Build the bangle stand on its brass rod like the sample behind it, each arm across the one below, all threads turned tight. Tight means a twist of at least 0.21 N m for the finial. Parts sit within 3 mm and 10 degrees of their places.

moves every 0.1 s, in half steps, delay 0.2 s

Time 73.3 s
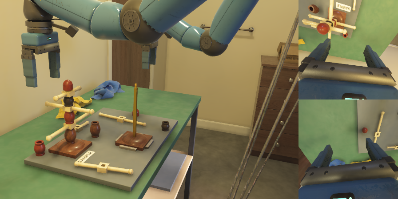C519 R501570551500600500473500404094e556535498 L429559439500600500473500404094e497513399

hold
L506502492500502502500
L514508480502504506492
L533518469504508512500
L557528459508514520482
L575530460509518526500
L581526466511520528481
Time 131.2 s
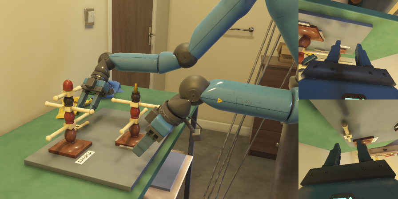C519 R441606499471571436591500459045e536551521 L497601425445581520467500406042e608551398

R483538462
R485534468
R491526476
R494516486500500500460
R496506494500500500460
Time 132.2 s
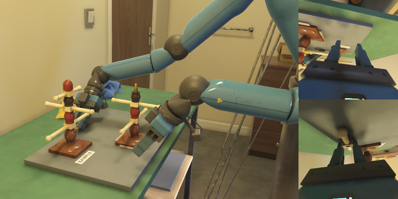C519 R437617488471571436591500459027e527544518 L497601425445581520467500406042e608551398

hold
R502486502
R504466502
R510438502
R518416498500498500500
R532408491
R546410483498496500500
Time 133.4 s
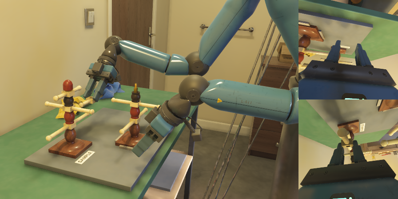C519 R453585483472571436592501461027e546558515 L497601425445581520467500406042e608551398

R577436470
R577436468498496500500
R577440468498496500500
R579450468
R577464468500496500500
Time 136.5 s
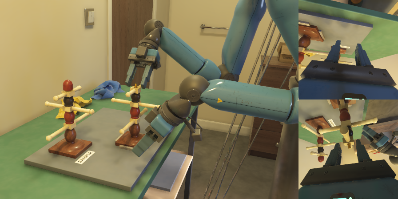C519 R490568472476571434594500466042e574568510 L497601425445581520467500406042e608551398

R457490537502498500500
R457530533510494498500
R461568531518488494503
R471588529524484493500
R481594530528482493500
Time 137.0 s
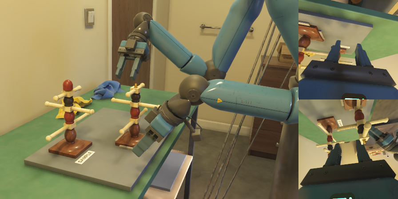C519 R480568482479574436595500469042e562565513 L497601425445581520467500406042e608551398

R489592532530480495500
R495586538530480497504
R503576548530480497500
R509568556530480497500
R514556568530480499500
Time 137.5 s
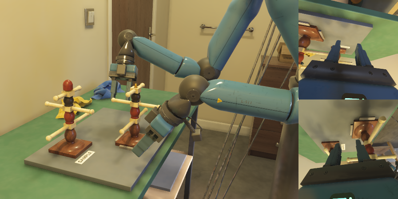C519 R477592492494589455599500487042e557563513 L497601425445581520467500406042e608551398

R522544579530482501500
R528530587532482501500
R532520591532480501500
R536512595530480503500
R534506593526484503500
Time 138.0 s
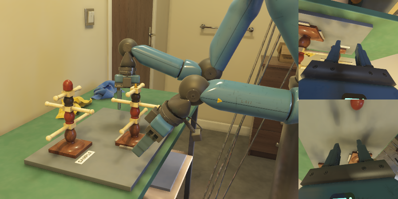C519 R482605512501598482600500506046e559564514 L497601425445581520467500406042e608551398

R526502571518488502500
R517498544512492502500
R510498520
R502500506
hold
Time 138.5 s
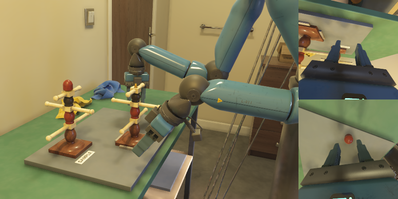C519 R489606530500600499598500518046e565566515 L497601425445581520467500406042e608551398

hold
R500510500
R500526500
R500542498
R500550498
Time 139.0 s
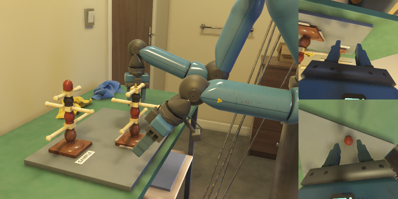C519 R489608531500600500598500518046e566566515 L497601425445581520467500406042e608551398

R500542500
R500526500500500500460
R500512500500500502460
R502506500500500502460
R502502500500500500500
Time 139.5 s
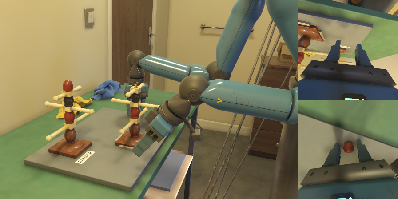C519 R489618531500600500598500518046e567566515 L497601425445581520467500406042e608551398

R500500500500500500460
hold
hold
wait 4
R498486498
R496474494
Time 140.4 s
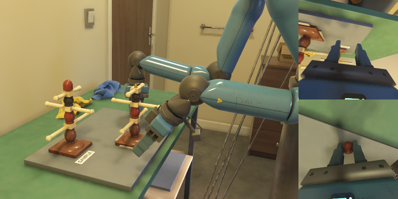C519 R489619531499600500598501518028e568566515 L497601425445581520467500406042e608551398

R489460474
R483450454
R479450439
R479458437
R485472452
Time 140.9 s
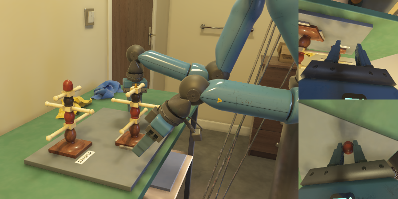C519 R487611526499600500598501518028e565566514 L497601425445581520467500406042e608551398

R491484470
R496492486
R500496496
hold
R500500500
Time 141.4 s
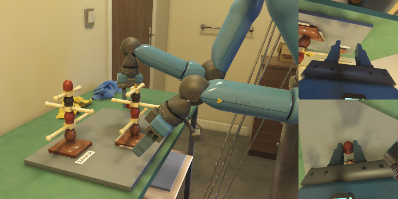C519 R483604515499600500598501518028e561565512 L497601425445581520467500406042e608551398

B499500499
B493501493
B480503480
B466505466
B454508455
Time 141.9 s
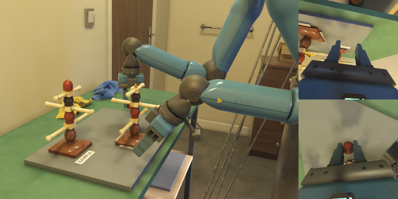C519 R484604515500600500598500518028e562565511 L497601426445581520466500406042e608551398

B446510447
B441511442
B441510441
B445510443
B452509450
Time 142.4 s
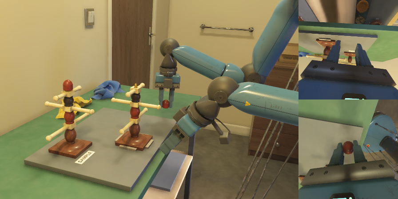C519 R524603519499600500600501498028e595565502 L519601429450581530448500415042e620551382

R496502502500500498500 B461507459
B473505472
B486502485
hold
hold
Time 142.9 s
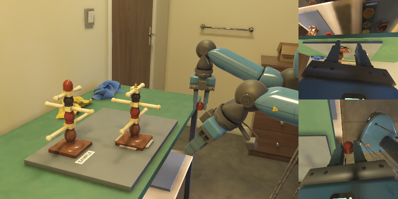C519 R554603517499600500599501483028e625565487 L535601428455581538436500423042e628551365

hold
hold
hold
hold
hold
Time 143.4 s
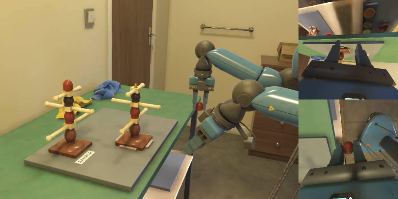C519 R554604518500600500598500482028e625565487 L534601430455581538435500424042e628551365

hold
hold
R496500500
R486494496
R470488489500498500500
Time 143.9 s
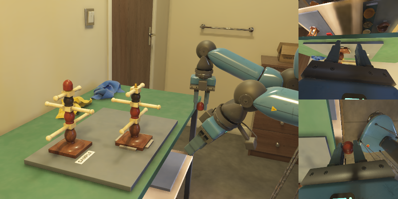C519 R554604517500600500598500482028e626565487 L534601429455581538435500424042e629551364

R444480481500494500500
R421472474500492500500
R409466472500490500500
R409460472500488500500
R413454474500488502500
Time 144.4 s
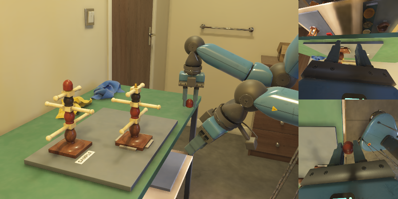C519 R540599513501600500599500487028e615561488 L535601429455581538435500424042e629551364

R415448474500488502500
R419442474500486502500
R421436474500486502500
R425434470500488500500
R429434466500488500500
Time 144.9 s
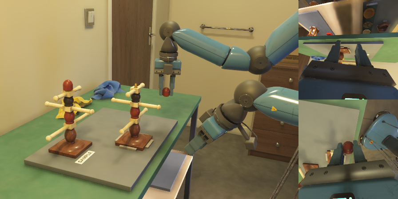C519 R516585506500600500600500499028e594547489 L535601429455581538435500424042e629551364

R433436454500486500500
R439440443500486502500
R448452429500488502500
R458466419500490500500
R470478415500492500500
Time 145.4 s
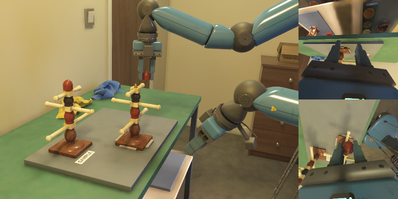C519 R499570495500600500599500510028e576528485 L534601429455581538435500424042e629551364

R480488417498492502500
R490496436498494500500
R497500458500496500500
R500502480
hold
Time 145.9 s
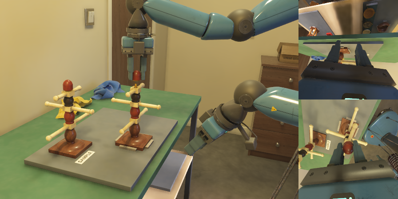C519 R491564473500600500598500519028e570518475 L534601429455581538435500424042e629551364

R500500502
hold
hold
R500502500
R498506502
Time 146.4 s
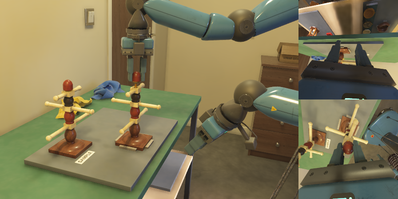C519 R491565471500600500598500519028e570518473 L535601429455581538435500424042e629551364

R498510502
R500512502
R500514500
R502516500
R500516500
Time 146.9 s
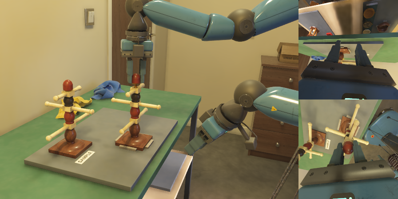C519 R491566471500600500598500519028e570518473 L535601429455581538435500424042e629551364

hold
hold
R500504502500544500500
R500504502500586500500
R498504502500602500500
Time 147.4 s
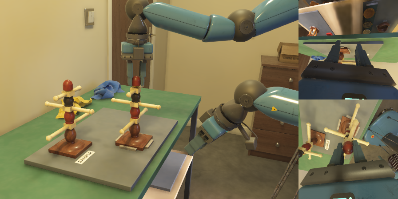C519 R491568471500600500599500515028e570519473 L535601429455581538435500424042e629551364

R498502502500602500500
R498502502500604500500
R498504500500604500500
R498504500500604502500
R498504502500604502500
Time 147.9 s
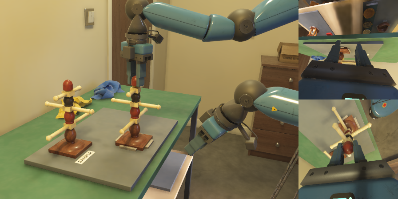C519 R491568471501600500570500428028e570518473 L535601429455581538435500424042e629551364

R498502502500604500500
R498502502500604500500
R498502502500604500500
R500502502500602500500
R500502502500602502500
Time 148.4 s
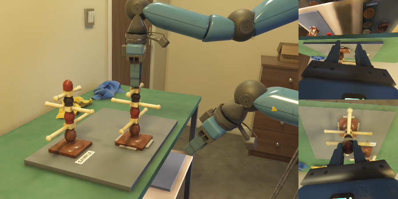C519 R491568471500600500490500401028e570518473 L535601429455581538435500424042e629551364

R498502502500604500500
R498502502500604500500
R500502502500602500500
R500502502500602500500
R500502504500602500500
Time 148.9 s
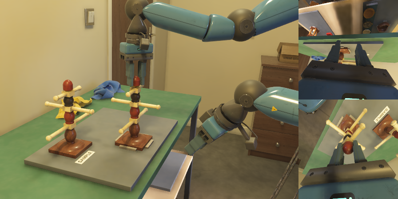C519 R491568471500600500408500461028e570518473 L535601429455581538435500424042e629551364

R500502504500602500500
R500502502500602500500
R498502502502604500500
R498502502502604500500
R500502502500602500500
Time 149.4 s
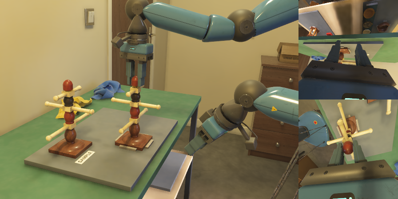C519 R491568471500600499411500545028e570519474 L535601429455581538435500424042e629551364

R500502502500594500510
R500502502500560500509
hold
hold
hold
